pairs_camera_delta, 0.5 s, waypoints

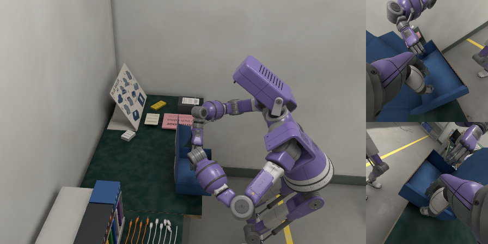R 82 164 1895, -9 77 63, -5 63 -77, 31, tips 15 24 125, 21 70 125, 4 70 125, -13 70 121. L 71 252 1683, -4 82 58, -2 58 -82, 32, tips 15 -23 124, 21 -70 126, 4 -70 125, -13 -70 122. Base. Camera 2065, 4 -81 -58

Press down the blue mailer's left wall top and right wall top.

R: position x=+17 y=-45 z=-8 rotation rx=-1.1 ry=+1.8 rz=-2.6 thumb thumb_x=+0 thumb_y=+0 thumb_z=+0 index index_x=+0 index_y=+0 index_z=+0 middle middle_x=+0 middle_y=+0 middle_z=+0 ring ring_x=+0 ring_y=+0 ring_z=+0 | L: position x=-22 y=+45 z=-49 rotation rx=-3.2 ry=+1.1 rz=+0.5 grip=+1 thumb thumb_x=+0 thumb_y=+0 thumb_z=+0 index index_x=+0 index_y=+0 index_z=+0 middle middle_x=+1 middle_y=+0 middle_z=+0 ring ring_x=+0 ring_y=+0 ring_z=+0 | base forward=+0 left=+0 turn_left=+0.0
